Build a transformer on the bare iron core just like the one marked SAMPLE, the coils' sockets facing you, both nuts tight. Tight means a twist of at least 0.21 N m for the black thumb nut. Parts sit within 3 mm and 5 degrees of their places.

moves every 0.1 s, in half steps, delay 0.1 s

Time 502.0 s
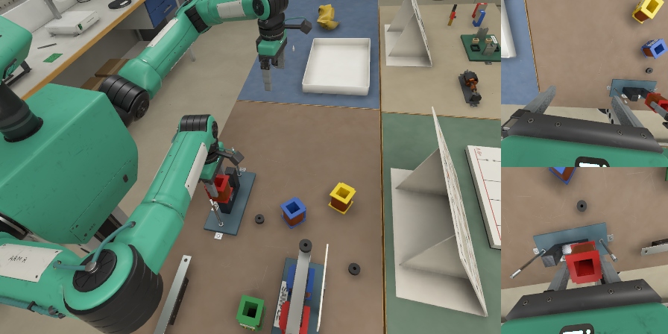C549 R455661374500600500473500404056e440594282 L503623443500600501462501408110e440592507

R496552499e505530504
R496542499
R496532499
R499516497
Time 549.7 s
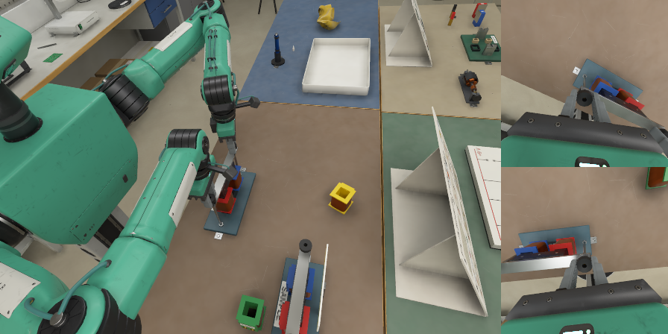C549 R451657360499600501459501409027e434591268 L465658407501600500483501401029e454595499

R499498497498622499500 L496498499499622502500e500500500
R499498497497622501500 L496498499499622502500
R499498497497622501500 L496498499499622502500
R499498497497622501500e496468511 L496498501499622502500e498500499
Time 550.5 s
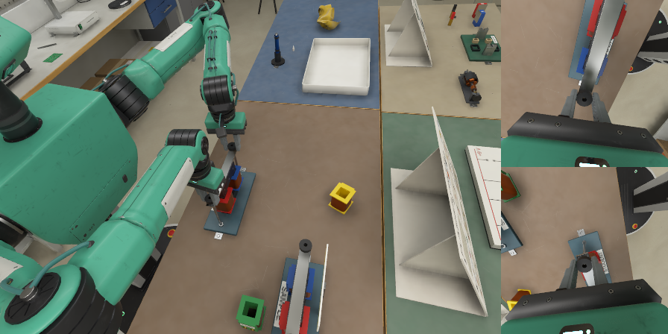C549 R451657360500600501420500560027e432579271 L465658407501600500407501538029e453596499

R499498497499622502500 L498498499502622501500
R499498497500622500500e491462516 L498498499502622501500e501496498
R499498497499624502500 L498498499502622501500
R499498497499622502500 L498498499500622500500
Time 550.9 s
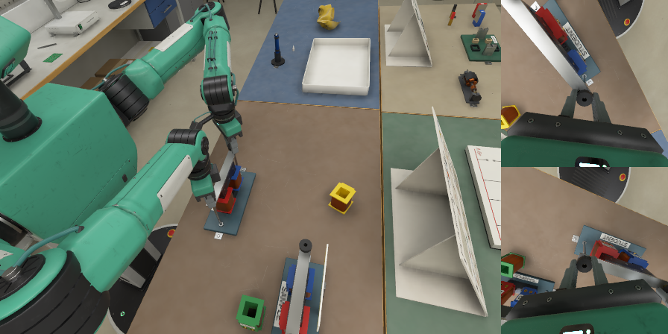C549 R451657360500600501486499599027e431574273 L465658407501600500461500592029e454596499

R499498497500622500500 L498498499500622500500e501500498
R499498497498622499500 L498498499502622501500
R499498497498622499500 L498498499500622500500
R499498497500614500500e485456529 L498498499500614500500e501500498
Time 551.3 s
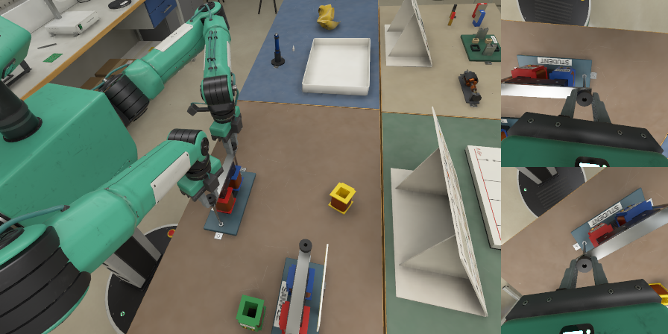C549 R451657360500600501568500573027e428566277 L465658407501600500547500588029e454596499

R499498497500572500500 L498498499500572500500
L499498497500528500500
hold
hold
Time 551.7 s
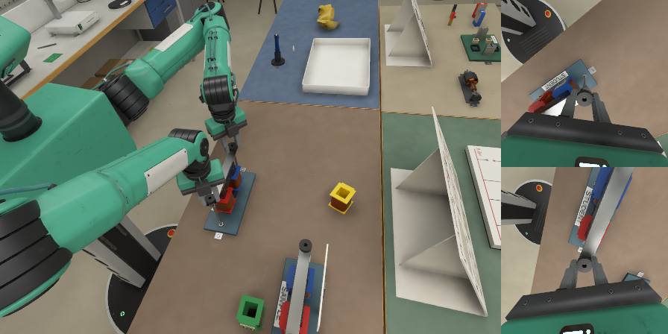C549 R451657360500600501596500527027e426559280 L465658407500600500586499550029e454596499

R499498497500500500513 L499498497500500500511
hold
hold
hold
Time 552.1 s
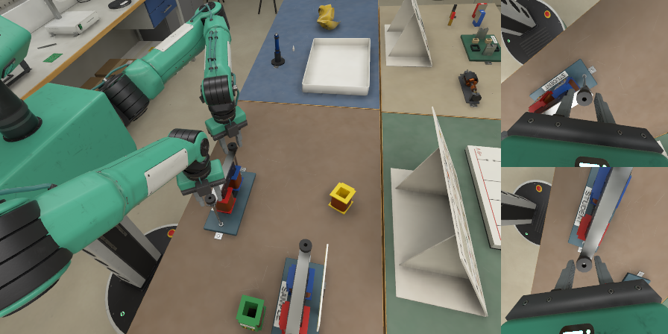C549 R452657360500600501596500527040e426559280 L465658407500600500587500550040e454596499

R496498501498490499500 L496498501500490500500
R496498501500450500500 L496498501500450500500
R498498499500406500500 L496498499500406500500
R499500497500384500500 L499498497500382500500e501498498
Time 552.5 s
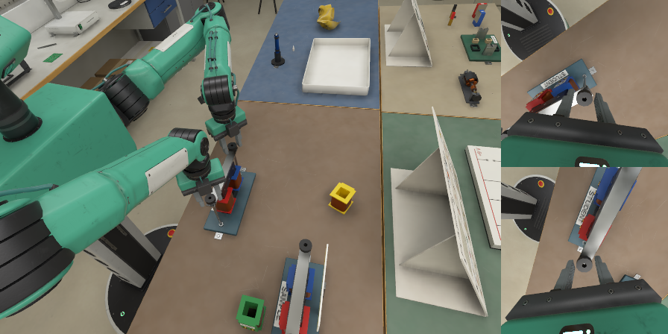C549 R451657360500600500591500541040e427561280 L465658407500600500578500562040e454597499

R499500497500378500500 L499500497503378499500
R496498499500378500500 L496498499503378499500
R496498501502380501500 L496498499501380498500e500496500
R496498501502378501500 L497498501500378500500
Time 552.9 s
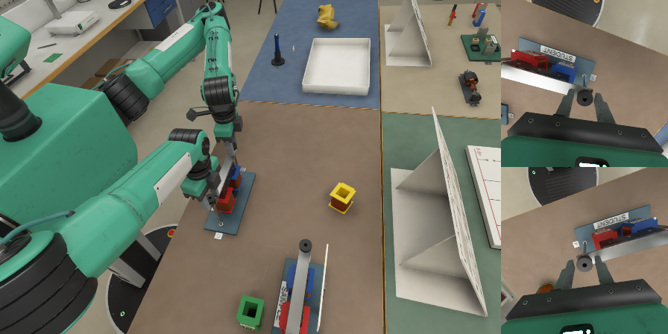C549 R452657360500600500528500596040e430570275 L465658407500600501503499600040e454596499

R498500499501376498500 L498498499500376500500
R498500499501378498500e509532490 L498498499500378500500e499496497
R498500499500378500500 L496498499501378498500
R496498499500378500500 L496498499501378498500
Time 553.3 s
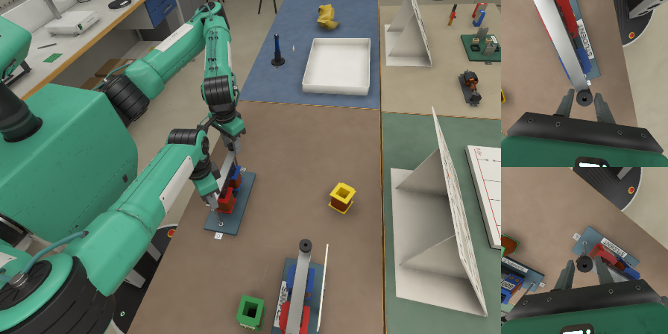C549 R452657360500600500443500582040e432578272 L465658407500600500424500565040e453596499

R496498499502378501500 L496498499500378500500e501496496
R498498499502378501500 L498498499500378500500
R499498497500378500500 L498498499500378500500
R498500499500380500500e505522497 L498498499502380501500
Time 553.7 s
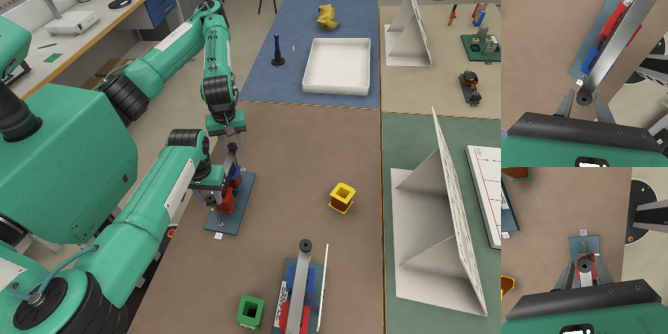C549 R452657360500600500400500495040e434586269 L465658407501600500404501470040e453596499

R498500499500378500500 L498498499502378501500
R496498499500378500500 L498498499501378498500e501494498
R496498499502378501500 L496498499501378498500
R496498499502378501500 L496496499500378500500
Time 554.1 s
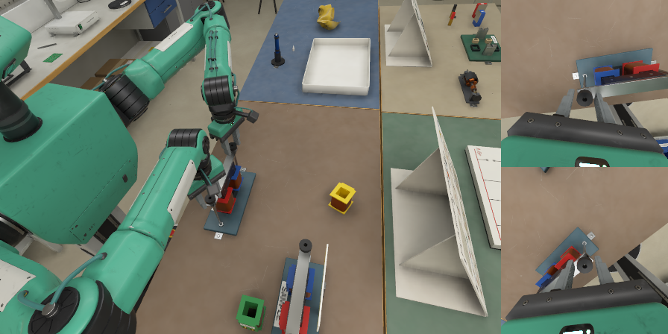C549 R452657360500600500432500426040e434590269 L465658407500600500453501412040e454595499

R499498497500378500500 L497498497500378500500e500494500
R498500499500378500500 L498500499501378498500
R497498501500378500500e503512499 L498498499501378498500
R496498499501378498500 L498498499500376500500
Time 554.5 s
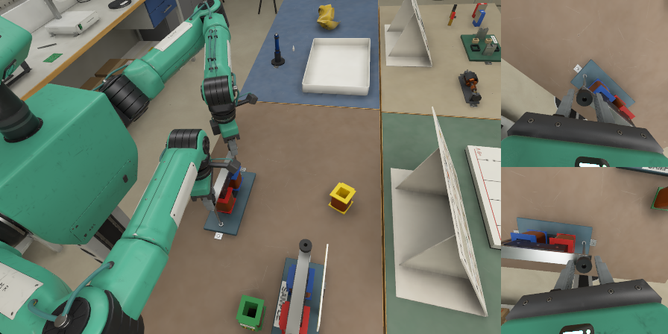C549 R452657360499600500526500403040e435595268 L465658407500600501549500413040e453594499

R496498499501386498500 L496498499500386500500
R496500499500428500500 L496498499501428498500
R498500499500472500478 L499498497501472498478
hold
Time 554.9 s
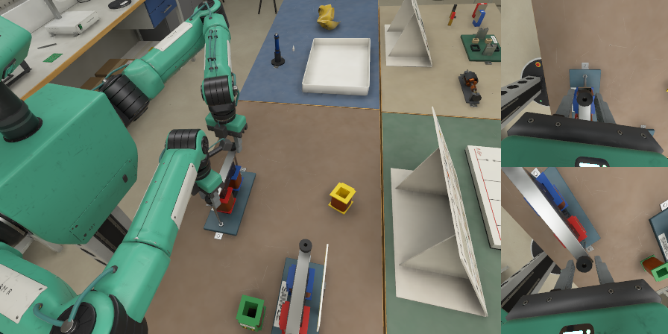C549 R451657360500600500579500439039e435597268 L465658407500600501592500461040e454594499

R498498499
hold
hold
hold
R498498499500550500500 L498498499500550500500e500498500
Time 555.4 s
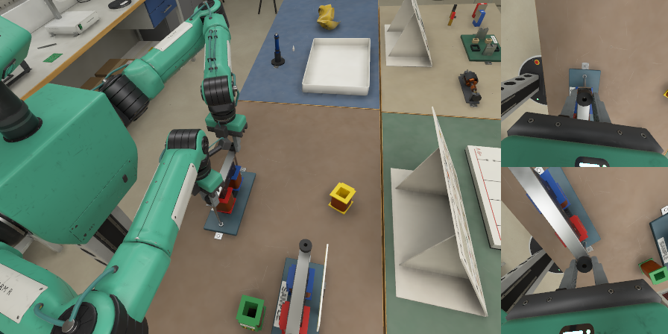C549 R451657360500600500580500440028e435597268 L465658407500600501592500462029e454594499

R498498499500600500500 L498498499500600500500
R498498499500622500500 L498498499500622500500e500498500
R499498497500622500500 L498498499499622502500
R499498497500622500500e497478503 L498498499499622502500
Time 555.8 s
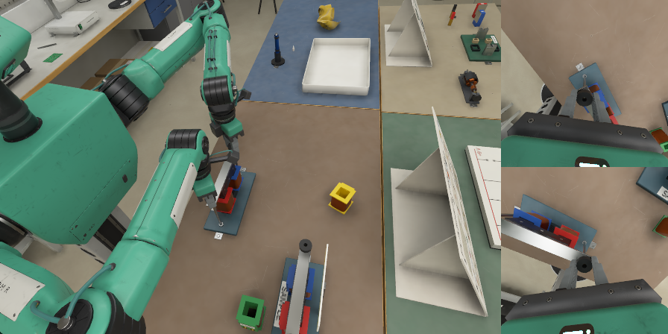C549 R451657360500600501513501401028e435595268 L465658407501600500538500407029e454594499

R499498497500622500500 L498498499499624502500
R499498497498622499500 L498498499500624500500e501498498
R499498497498624499500 L498498499500622500500
R499498497500624500500 L498498499500622500500
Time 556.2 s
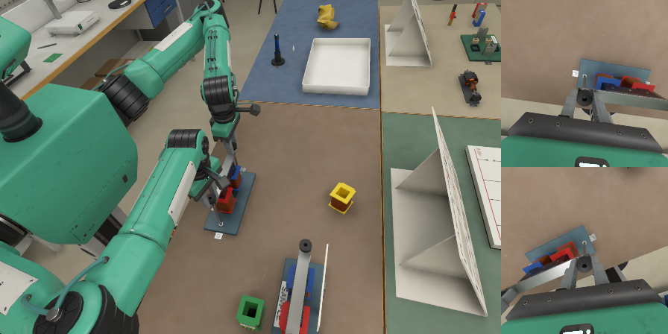C549 R451657360500600500440500420028e434591269 L465658407501600500461500408029e453595499

R499498497500622500500e496474505 L498498499500622500500e501502498
R499498497498622499500 L498498499500622500500
R499498497498622499500 L498498499499622502500
R499498497500622500500 L498498499499622502500e501500498
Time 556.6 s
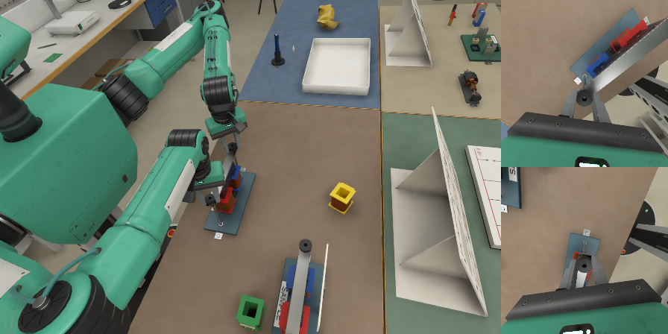C549 R451657360500600500400500498028e434586270 L465658407501600500404501473029e453595499

R499498497500622500500 L498498499500622500500
R499498497500622500500e493466510 L498498499500622500500
R499498497500622500500 L498498499500622500500
R499498497500622500500 L498498499500622500500e501498498
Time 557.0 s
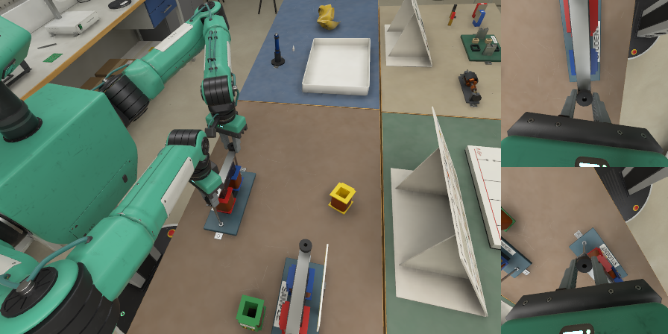C549 R451657360500600501444499583028e432578272 L465658407501600500425501566029e454596499

R499498497500622500500 L498498499502622501500
R499498497500622500500 L498498499502622501500
R499498497500622500500 L498498499500622500500
R499498497499622502500e489458522 L498498499500622500500e501500498
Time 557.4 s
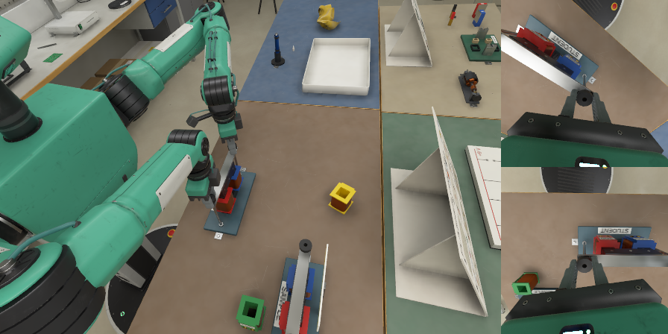C549 R451657360500600501519499598028e431573273 L465658407501600500494500600029e454596499

R499498497497622501500 L498498499502622501500
R499496497498622499500 L498498499502622501500
R499496497498614499500 L498498499500614500500e501502498
R499496497500572500500 L498498499500572500500
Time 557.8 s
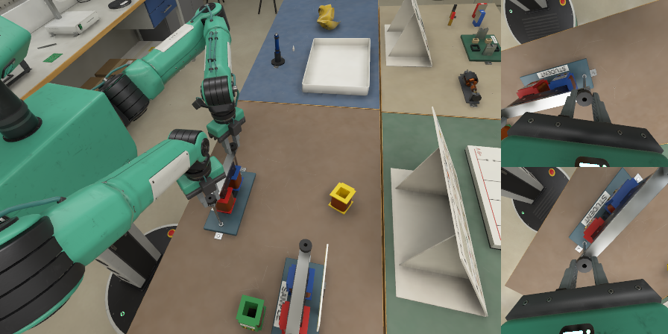C549 R451657360500600501588500548028e428564278 L465658407501600500573500568029e454597499

R499496497500528500500 L498498499500528500500
hold
hold
R499496497498500499512 L498498499500500500511
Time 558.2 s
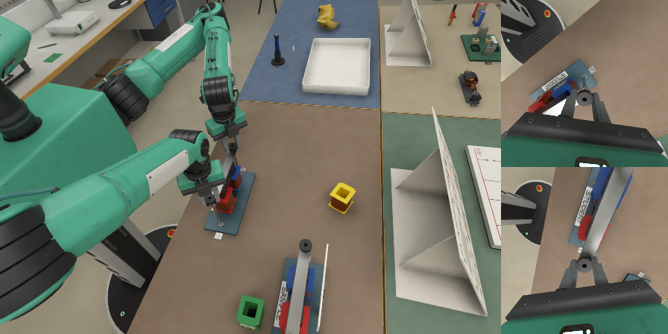C549 R451657360500600501596500527028e427560280 L465658407501600500586499550029e454597499

hold
hold
L496498499
R496498501500490500500 L496498499500492500500
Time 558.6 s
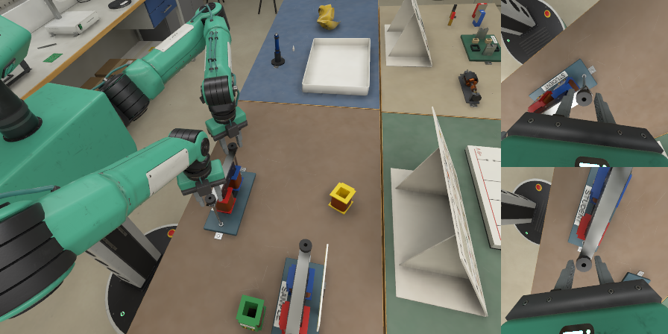C549 R452657360500600500596500527040e426560280 L465658407501600500586500550040e454597499

R496500501502450501500 L496498499500450500500
R498500499502406501500 L496498499500404500500
R499500497500382500500 L499498497500382500500e501496498
R499498497500378500500 L499498497500380500500
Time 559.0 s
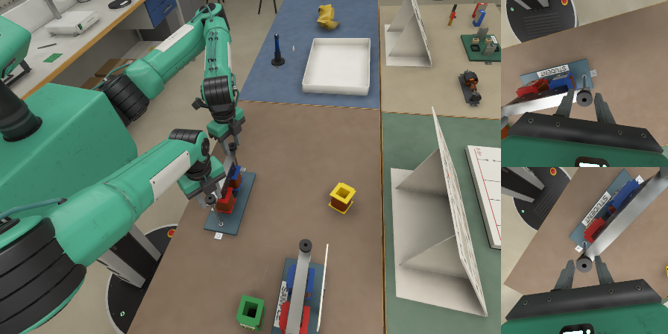C549 R452657360499600500566500575040e429567276 L465659407500600500545500589040e454597499

R496498499501378498500 L496498499503378499500
R496500499501378498500 L496498501503378499500e503496499
R496500499500378500500 L498498499500378500500
R498498499500378500500 L498496499500378500500e498492499
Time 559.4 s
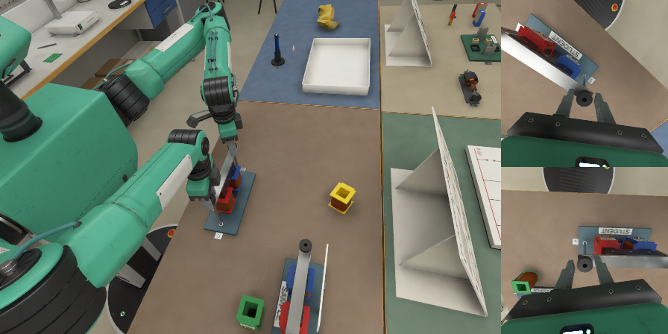C549 R451657360500600500483500599040e431575273 L465658407500600500459500591040e454596499

R498498499500378500500 L498498499500378500500
R496498499502378501500 L496498499501378498500
R498500499502378501500e507528492 L496498499502378501500
R498500499500378500500 L498498499500378500500
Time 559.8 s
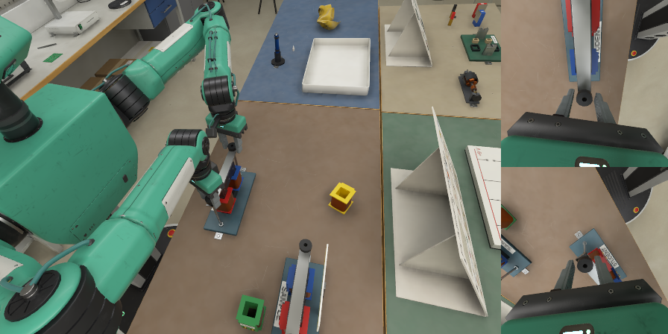C549 R451657360499600500419499558040e433581271 L465658407501600500407500536040e453596499

R498498499501378498500 L498498499501378498500
R496498501500378500500 L496498499501378498500e501492498
R496498499500378500500 L497498497500378500500
R496500499502378501500 L499498497500378500500
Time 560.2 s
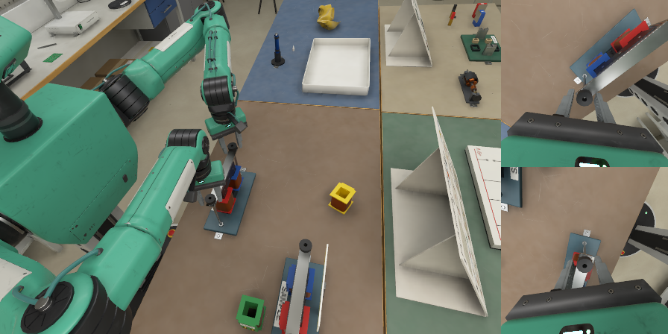C549 R451657360500600500404500473040e434586269 L465658407501600500414501450040e454595499

R499498497502380501500 L498498499500378500500
R498500499500378500500e503518499 L498498499500378500500e501492498
R498498499500378500500 L496498499500380500500
R496498499500378500500 L496496499500378500500
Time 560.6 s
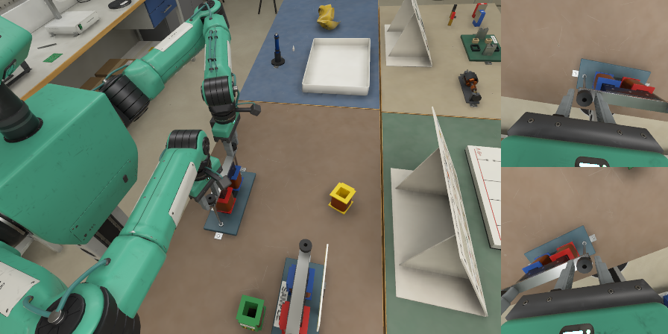C549 R452657360500600500461500408040e434592268 L465658407500600500485500401040e453595499

R496500499500380500500 L496498499500378500500
R498500499500378500500 L498498499501378498500e501496498
R498498499500378500500 L498498499501378498500
R498498499500386500500e503514499 L498498499500386500500
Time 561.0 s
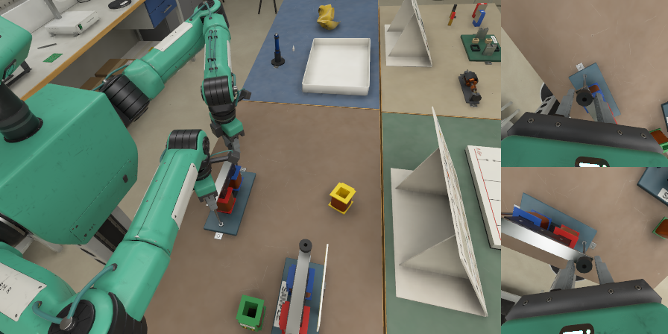C549 R452657360500600500557500418040e435597268 L465658407501600500575500434040e453594499

R496498499500428500500 L496498499500428500500
R498498499500472500478 L496498499500472500478
hold
hold
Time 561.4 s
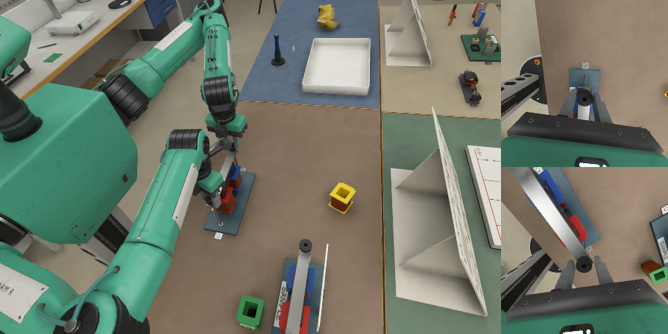C549 R451657360499600500580501440029e435598268 L465658407500600500592500462029e453594499

R499498497501500498500
hold
hold
R499498497500550500500 L498498499500550500500
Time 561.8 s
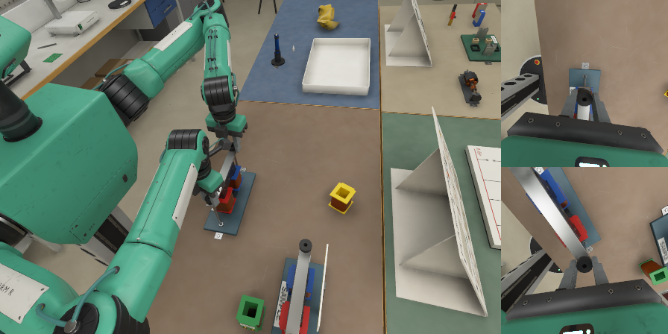C549 R451657360500600500580500440029e435598268 L465658407500600500592500461029e453594499

R499498497500600500500 L498498499500598500500
R499498497500622500500e497480501 L498498499500620500500e501500498
R499498497500624500500 L498498499500620500500
R499498497498624499500 L498498499500622500500
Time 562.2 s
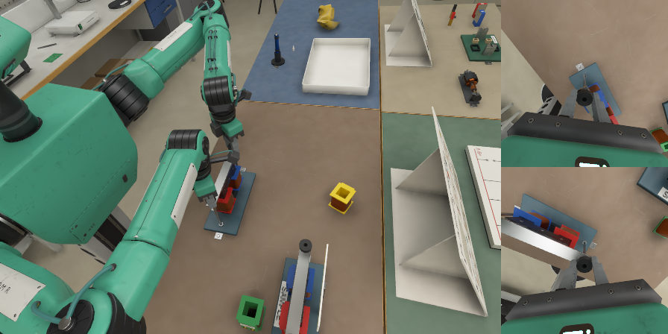C549 R451657360500600501524501403029e435596268 L465658407500600500547500412029e454595499

R499498497498622499500 L498498499500622500500e500500500
R499498497498624499500 L498498499499622502500
R499498497498624499500 L498498499499622502500
R499498497498624499500e496474505 L498498499500622500500e501500498
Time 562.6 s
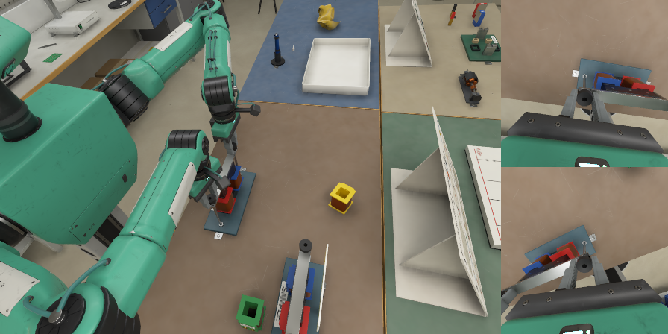C549 R451657360500600501440500420029e435592268 L465658407500600500461500408029e454595499

R499498497500624500500 L498498499500622500500
R499498497500624500500 L498498499500622500500
R499498497497626501500e496472507 L498498499500622500500e502504501
R499498497499626502500 L498498499499622502500
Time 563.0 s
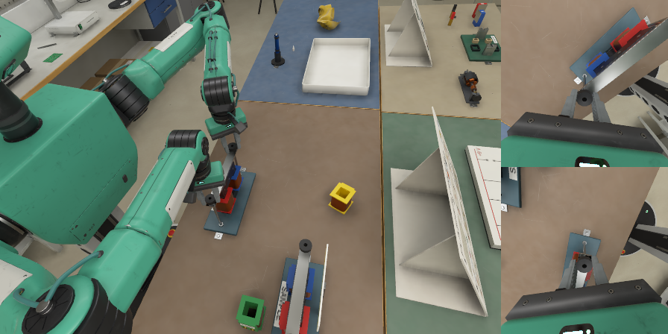C549 R451657360500600501400500497029e434587269 L465659407501600500404501473029e454595499

R499498497500624500500 L498498499499622502500e500500500
R499498497500624500500 L498498499499622502500
R499498497500622500500e493468510 L498498499500622500500
R499498497500624500500 L498498499500622500500e501500498
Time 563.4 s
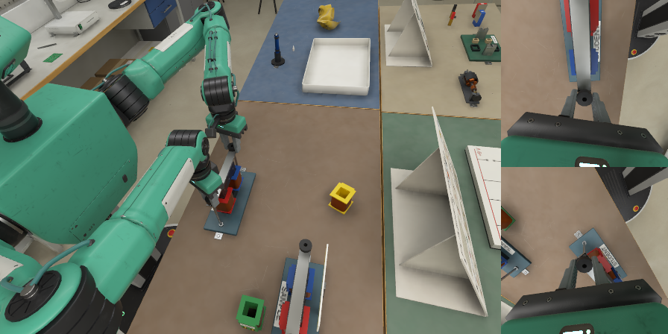C549 R451657360500600501443499582029e432579271 L465659407501600500425500567029e454596499

R499498497500624500500 L498498499500622500500
R499498497499624502500 L498498499499622502500
R499498497499626502500 L498498499499622502500e501502498
R499498497498624499500 L498498499500622500500
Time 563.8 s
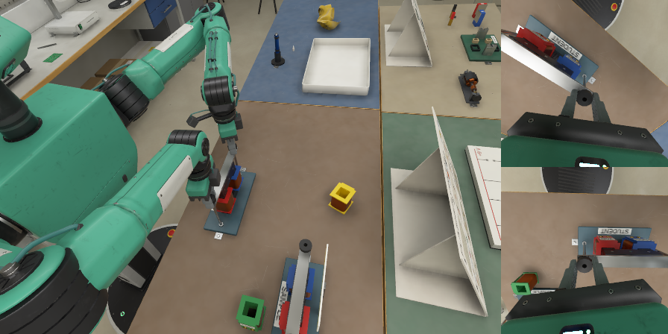C549 R451657360499600501529499596029e430572273 L465659407500600500504500600029e454597499

R499498497498624499500e487454523 L498498499500622500500
R499498497498624499500 L498498499500622500500
R499498497497616501500 L498498499500614500500e501496498
R499498497497574501500 L498498499500574500500
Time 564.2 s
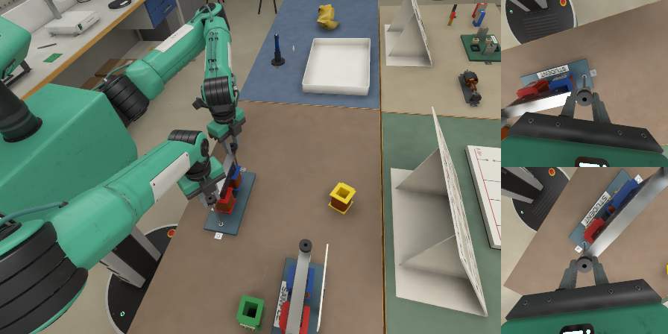C549 R451658360500600501592500539029e427563278 L465659407500600500580500560029e454597499

R499498497500528500500
L498498499500504500500
R499498497500502500500
R499498497500502500512 L498498499500500500512
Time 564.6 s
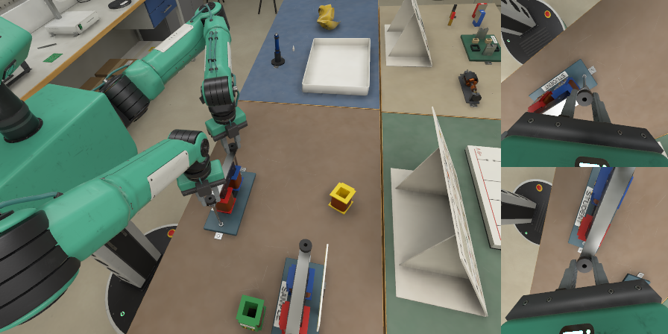C549 R451658360500600501596500528029e427562279 L465659407500600500586500550029e454596499

hold
hold
hold
R496498499500492500500 L496498499500492500500
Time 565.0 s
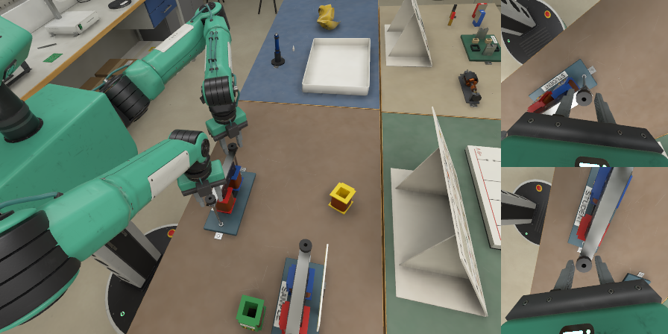C549 R452658360500600501596500527041e427562279 L465659407500600500586500550041e454596499

R496498499500450500500 L496498499500450500500
R498498499500406500500 L496498499501406498500
R498498499500382500500 L499498497501382498500e503500499
R498500499500378500500 L499498497500378500500
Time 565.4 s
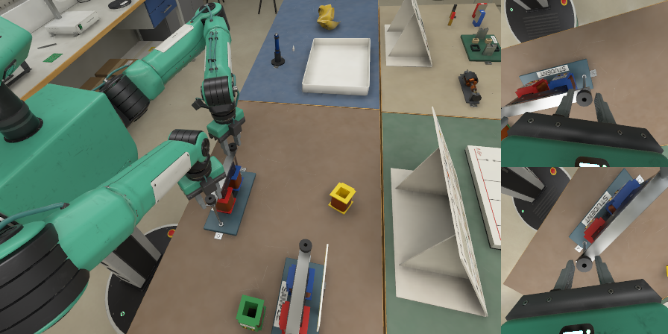C549 R452657360499600500567500575041e429568276 L465659407500600500546499589041e454597499

R496500499501378498500 L498498499500376500500e501496498
R496500499501378498500 L496500501501378498500
R496498499500378500500 L496498499501378498500
R498498499500378500500 L496498499500378500500e499492497
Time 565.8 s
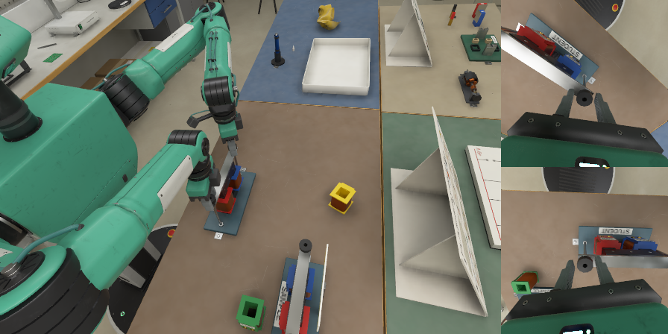C549 R451657360500600500483500599041e432576272 L465659407501600500459500591041e454597499

R498498499502380501500e507530492 L498498499500380500500
R498498499502376501500 L498496499502378501500
R496498499500376500500 L496496499502378501500
R496500499501378498500 L498498499501378498500
